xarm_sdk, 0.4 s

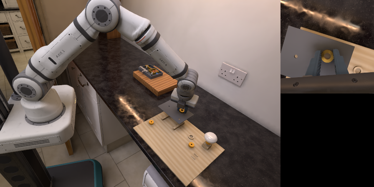R 690 -106 95, 24 24 -94, 71 -70 1, 24. Base. Camera 306 -626 631, 24 76 -60, 97 -25 7
arm.set_servo_cartesian([690.3, -105.5, 95.4, 179.6, -19.9, 45.5])
arm.set_gripper_position(184)
base.move(0.0, 0.0, 0.0)

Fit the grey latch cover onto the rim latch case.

arm.set_servo_cartesian([689.5, -30.2, 137.7, 179.9, -19.4, 44.9])
arm.set_gripper_position(0)
base.move(0.1, 0.0, 0.0)
